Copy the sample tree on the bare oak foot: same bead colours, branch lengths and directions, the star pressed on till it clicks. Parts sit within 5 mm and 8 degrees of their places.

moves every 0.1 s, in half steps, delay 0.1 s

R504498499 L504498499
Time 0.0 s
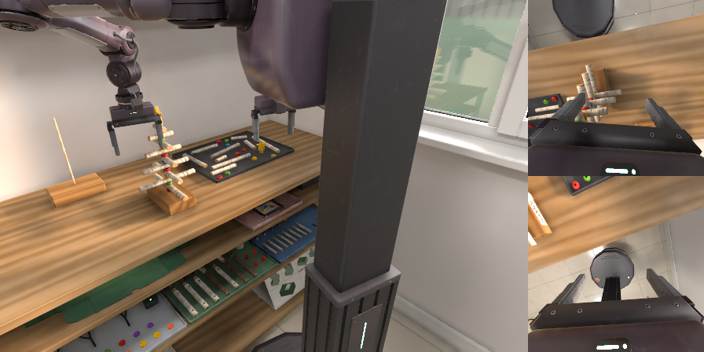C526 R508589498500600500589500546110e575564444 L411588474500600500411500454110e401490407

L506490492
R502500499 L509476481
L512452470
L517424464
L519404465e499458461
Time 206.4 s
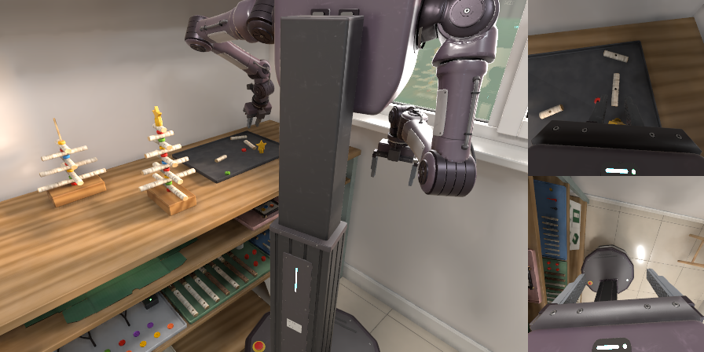C526 R606627497500600500585500447110e596575407 L487618610476586544588500548031e451516542

hold
R501500498 L501498498
R501510498e501512504 L499508498e504506505
R501526498e501528504 L499524498e503522503
R499540498e501540502 L501538498e502538501
R499546498e501542502 L501546496e502546501
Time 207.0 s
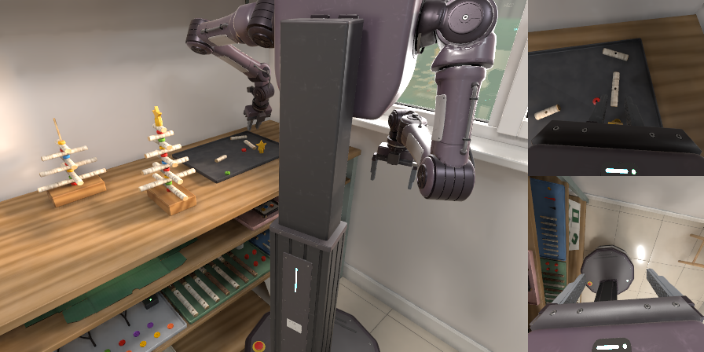C526 R606633497500600500585500447110e596580407 L487623610476586544588500548031e452521542

R501548498e501542502 L499546498e502546501
R501542498e501542502 L499540498e502542501
R501530498e499542502 L501528498e498536501
R499512498e499528502 Le498522499
hold
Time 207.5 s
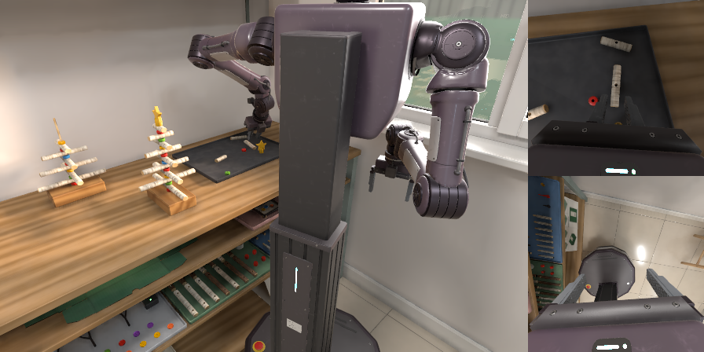C526 R607643497500600500585500447110e596589407 L487633610476586544588500548031e452530542

hold
L501500496
hold
R501500498
hold
hold
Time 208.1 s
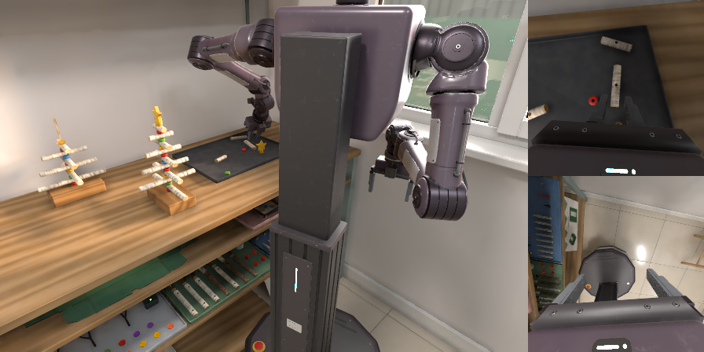C526 R606642497500600500585500447110e596590407 L487633610476586544588500548031e451531542

hold
hold
hold
L499498498
hold
L499498496
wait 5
L502516499499500498500
L502536499
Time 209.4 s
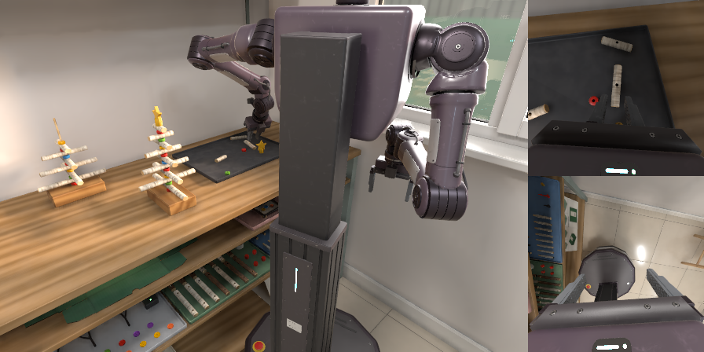C526 R606642497500600500585500447110e596590407 L487633610476586544588500548031e451530542

L499544498
L501538498
L501526498
L501514496
L501504498
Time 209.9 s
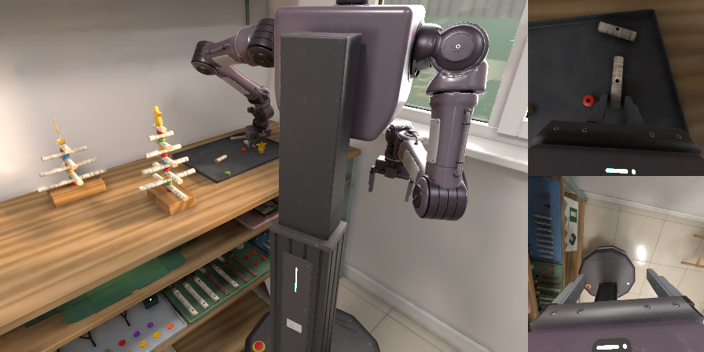C526 R606642497500600500585500447110e596590407 L487644610477587544588500548031e454535544

L499500498
hold
hold
L499496498500500500469
hold
hold
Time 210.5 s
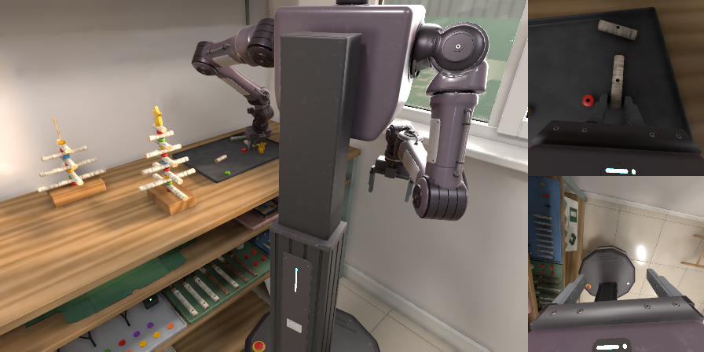C526 R606642497500600500585500447110e596590407 L487644610477587544588500548031e454535544

L501498498
hold
hold
L501494498
L499476496
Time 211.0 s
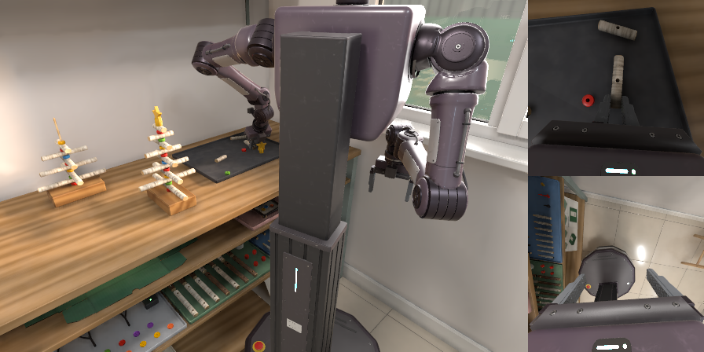C526 R606642497500600500585500447110e596590407 L487644610477587544588500548019e454535544

L495452495
L479428485
L463414473500498500500
L448414463500490500500
L439420455500482500500
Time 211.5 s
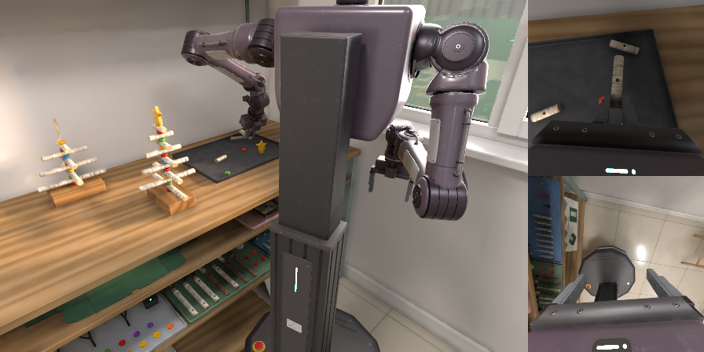C526 R606642497500600500585500447110e596590407 L480625605476587543586499550019e445523536

L433432448500472500500
L430440445500464500500
L429448441499462502500
L429452441499462502500
L427456440500462500500
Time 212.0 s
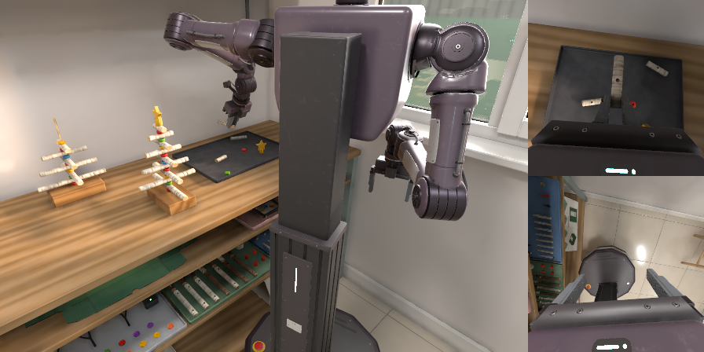C526 R606642497500600500585500447110e596590407 L461609590463587533567500575019e438511524

L426460438500462500500e482470451
L426462438500462500500e484478451
L426464438500462500500e489474453
L424468437498462501500e496460457
L426470438498462501500e502450462
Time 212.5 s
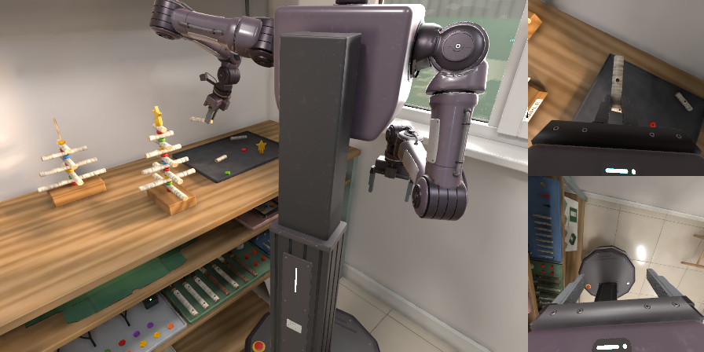C526 R606642497500600500585500447110e596590407 L442600575455587520539499592019e434504512

L426468438500462500500e509444464
L424468437500462500500e507452459
L423472435500462500500e507462459
L421474435500462500500e505474459
L421474435500462500500
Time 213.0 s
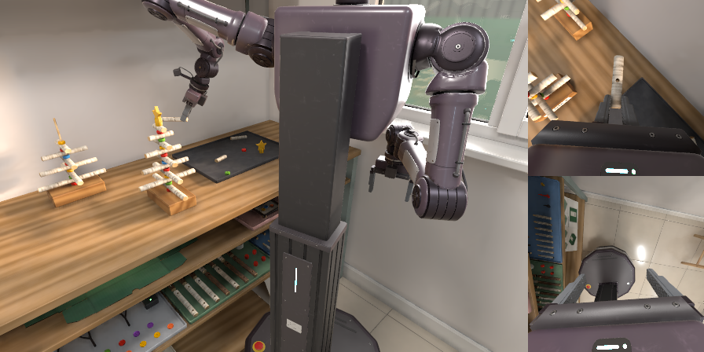C526 R606642497500600500585500447110e596590407 L419592557451587500500500600019e436489498

L421474435500462500500
L419474436499462502500
L419476436499462502500
L417476436500462500500e500496479
L415476435500462500500e499500484
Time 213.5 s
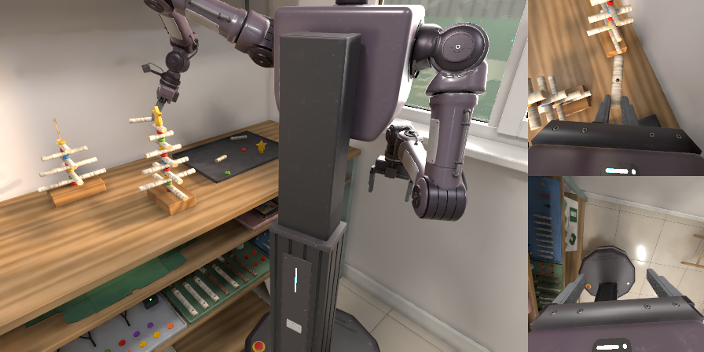C526 R606642497500600500585500447110e596590407 L396586540454587482464500593019e437486490

L413476435500462500500e504490501
L412476438500464500500e507486519
L411476442501466502500
L411476444501468502500e499504532
L408474447500478500500e500504537
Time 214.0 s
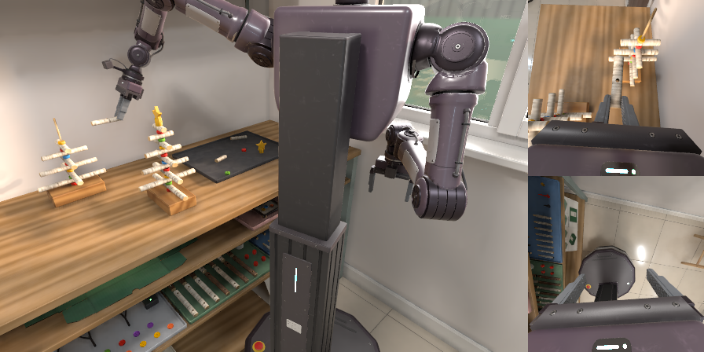C526 R606642497500600500585500447110e596590407 L371580523463587468435500576019e438484494

L405474452
L406472460
L410472469499500502500
L425476484
L445480495
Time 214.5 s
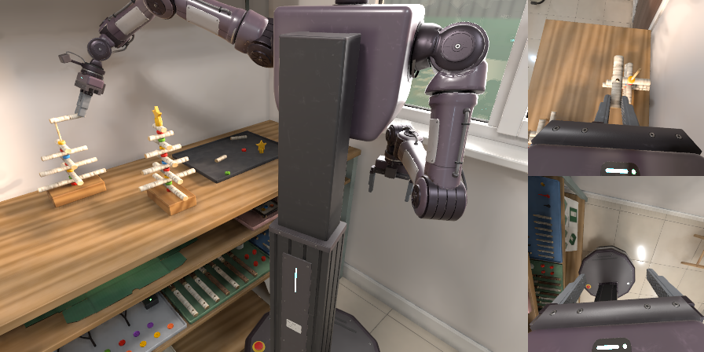C526 R606642497500600500585500447110e596590407 L348574514464587466432501573019e437489502

L467484501
L484488501
L496492499
hold
hold
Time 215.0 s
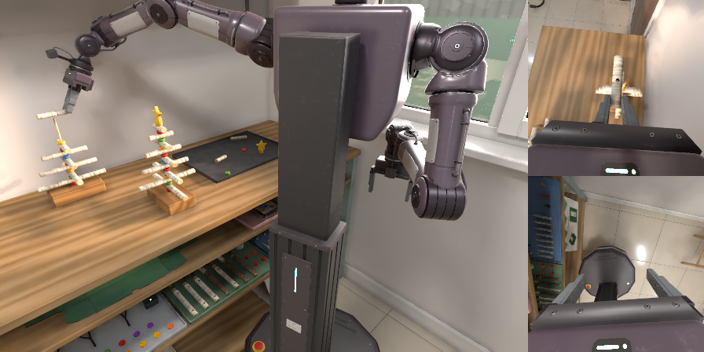C526 R606642497500600500585500447110e596590407 L341571515464587466432501573019e436496509

hold
hold
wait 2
L503498497502500499500
hold
L503498497
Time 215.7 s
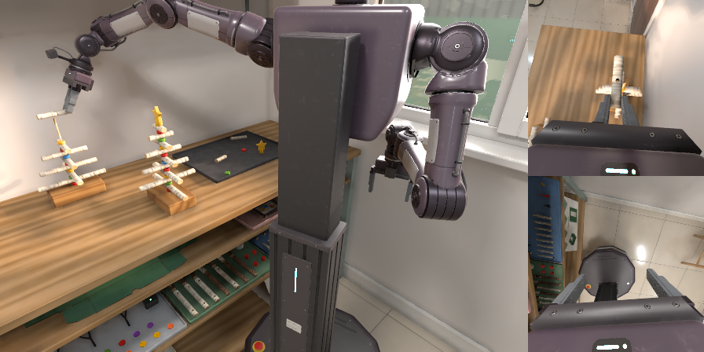C526 R606642497500600500585500447110e596590407 L342571515464587466432500573019e436496509

hold
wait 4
L492500502
L484500509
L483504513
L486506510
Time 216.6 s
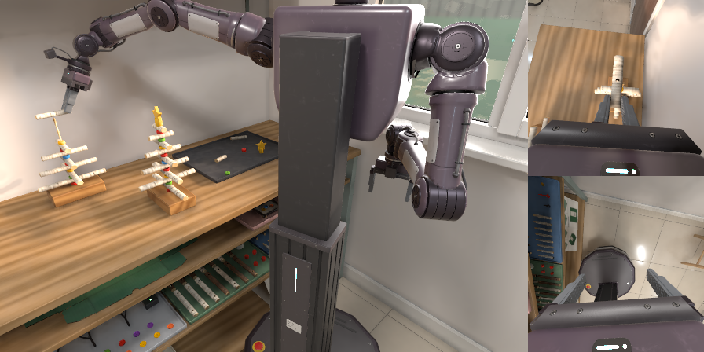C526 R606642497500600500585500447110e596590407 L339571516464587466432500573019e435501514

L495508505
L502508499501500502500
hold
hold
hold
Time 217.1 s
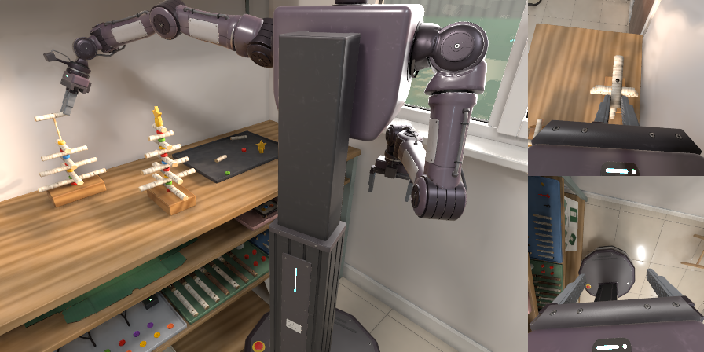C526 R606642497500600500585500447110e596590407 L337573517464587466432500573019e435504515

hold
L503506497
L503516497
L504534499
L504550499
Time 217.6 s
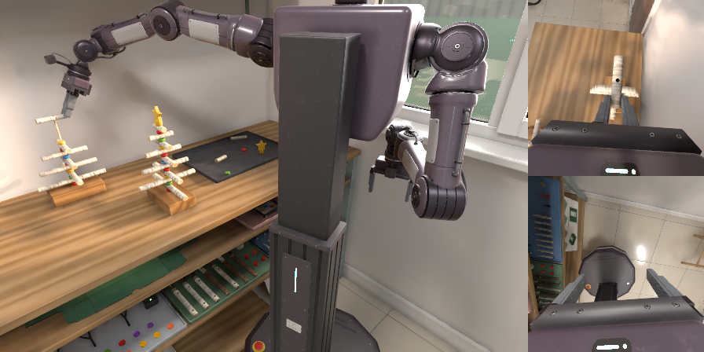C526 R606642497500600500585500447110e596590407 L337576517464587466432500573019e435504515

L503558497
L503556497
L504546499
L503534497
L503520497
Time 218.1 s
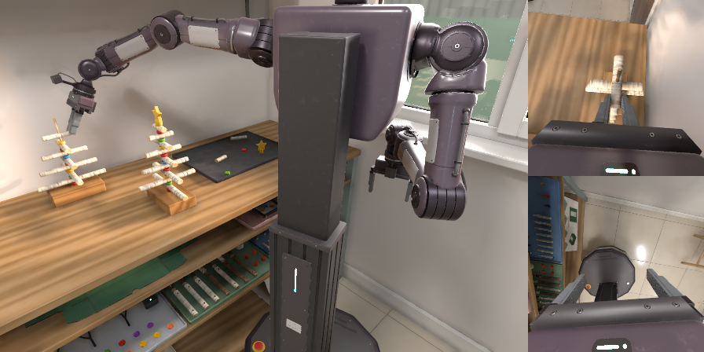C526 R606642497500600500585500447110e596590407 L337591517464587466432500573019e434511516

L503510497
hold
hold
L505498496501500498500
hold
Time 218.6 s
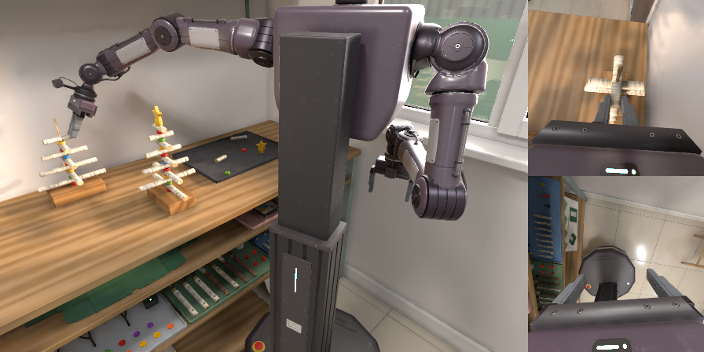C526 R606642497500600500585500447110e596590407 L338593518464587466432500573019e434512516

L503500497
hold
hold
L505500496500500500513
hold
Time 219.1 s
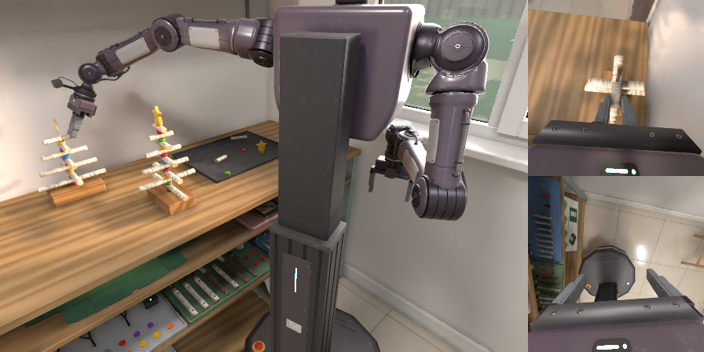C526 R606642497500600500585500447110e596590407 L337593517464587466432500573019e434513516

hold
hold
hold
L503496497
L506494498
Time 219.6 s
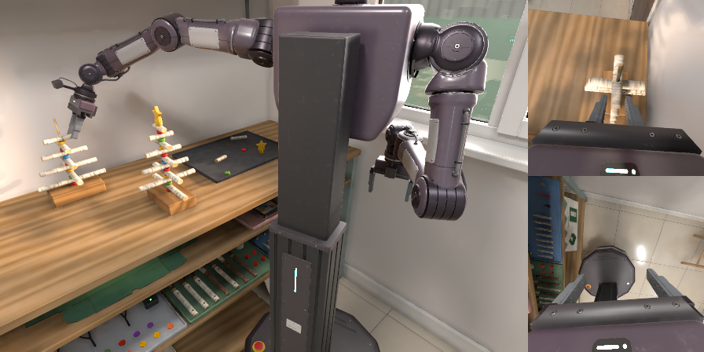C526 R606642497500600500585500447110e596590407 L338594517464587466432500573032e434512516

L517482510
L531470522500498500500
L552466531500492500500
L570470534498484501500
L581482529497474503500
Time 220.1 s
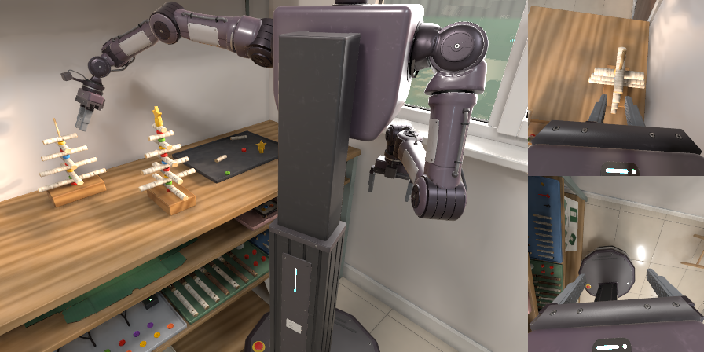C526 R606642497500600500585500447110e596590407 L348587524466587464428500569032e435504515

L586500523497464503500
L591512520496460501500e511500524
L597520518496462501500e513492532
L602524515494462502500e515492531
L606528513494460502500e516500533
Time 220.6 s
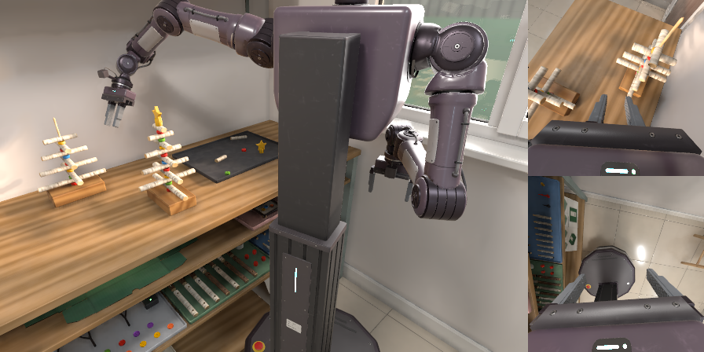C526 R606642497500600500585500447110e596590407 L370589530476584452410500544032e437501518

L606532515496460501500e514506534
L606536513496462501500e511510532
L606538513496462499500e513512530
L608540513496462499500e513514530
L607542511496462499500e510518526
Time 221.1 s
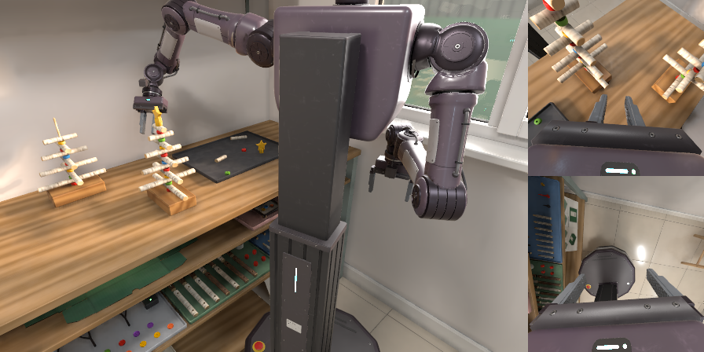C526 R606642497500600500585500447110e596590407 L402600535497581442400500505032e442501527

L605542512496462499500e510520526
L605544512496462499500e509520523
L607546511496462499500e507520519
L605550512496462499500e504524513
L603552510495462497500e501532510
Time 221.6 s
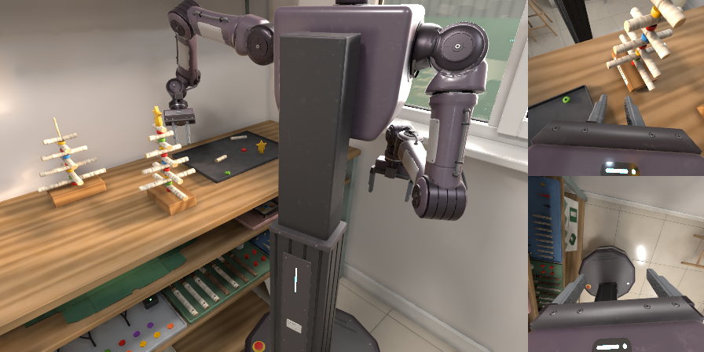C526 R606642497500600500585500447110e596590407 L431613539519578440405499470032e444506532

L601552511497462497500
L599556511497462497500
L595558510497464497500
L588558508497466497500
L571550507498472499500
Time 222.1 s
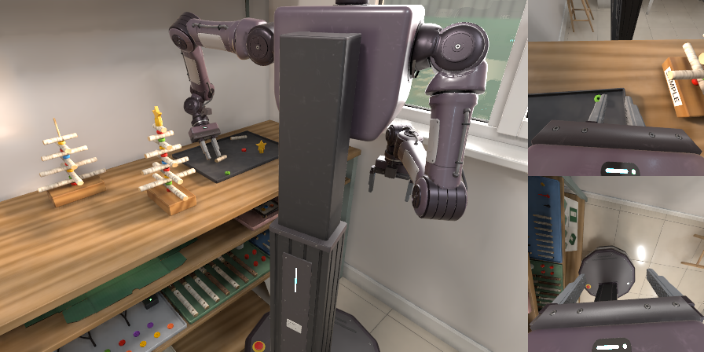C526 R606642497500600500585500447110e596590407 L455628543539575446419500442032e443514532

L552538506498480499500
L530524502500490500500
L515514500
L506506498
hold
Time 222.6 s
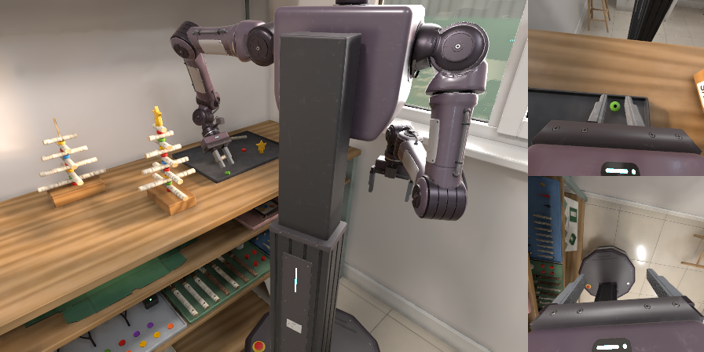C526 R606642497500600500585500447110e596590407 L465636544545574450426500432032e443521533

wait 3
L499498496
hold
L499496496
hold
hold
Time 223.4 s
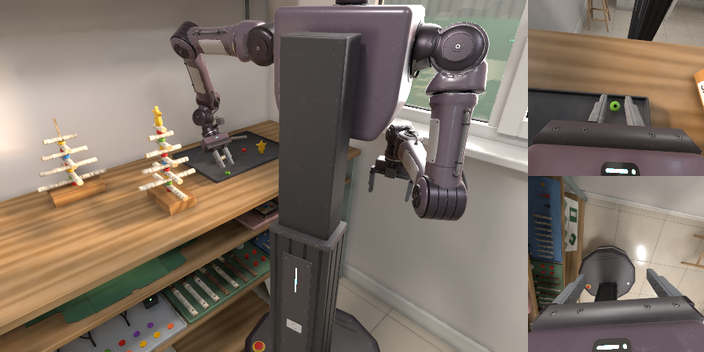C526 R606642497500600500585500447110e596590407 L465636544545574451426500432032e443520533

hold
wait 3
L501512496500498500500
L501526496
L501530498
L501526498502500499500
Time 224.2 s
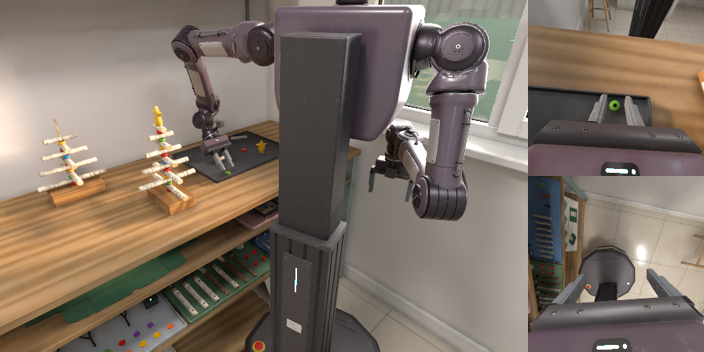C526 R606642497500600500585500447110e596590407 L465640544546574451427500432032e443523533

L501516498
L499508496
hold
hold
L499500498
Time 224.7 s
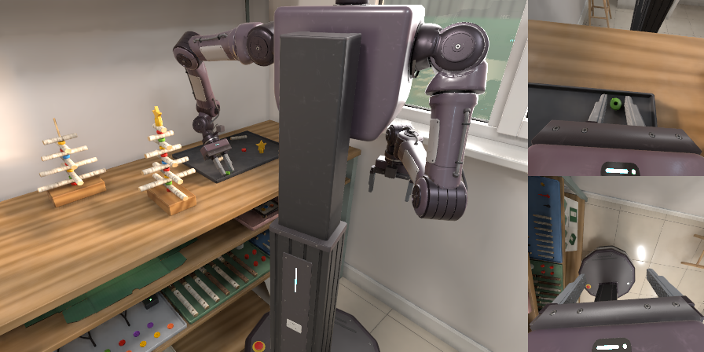C526 R606642497500600500585500447110e596590407 L465643544546574451427500432032e443528533

hold
L501498498
L501496498500500500468
hold
hold
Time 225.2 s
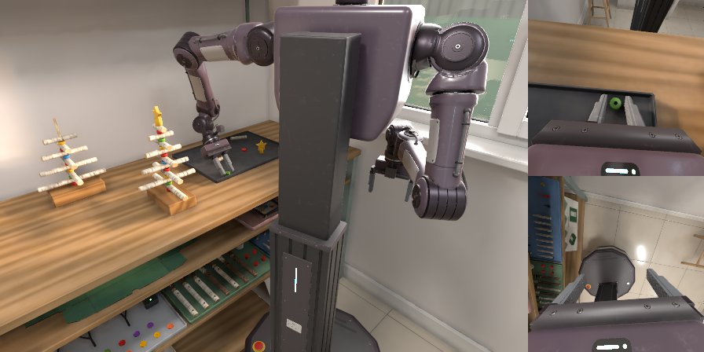C526 R606642497500600500585500447110e596590407 L465643544546574451427500432032e443528533

hold
hold
hold
L501496498
L499478496
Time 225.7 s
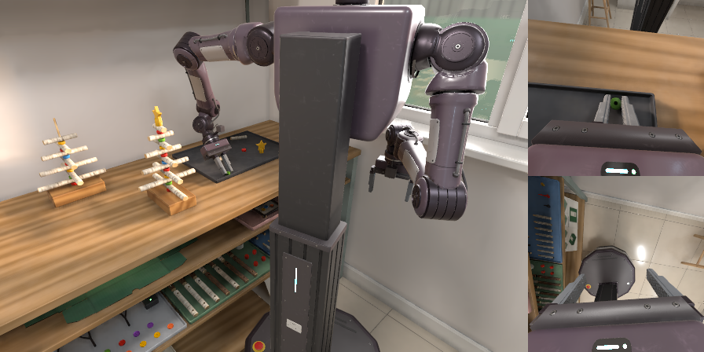C526 R606642497500600500585500447110e596590407 L465643544546574451427500432020e443528533

L495456495500502500500
L475438493500508500500
L454428490500516500500
L440430488500524500500
L438436487500532500500
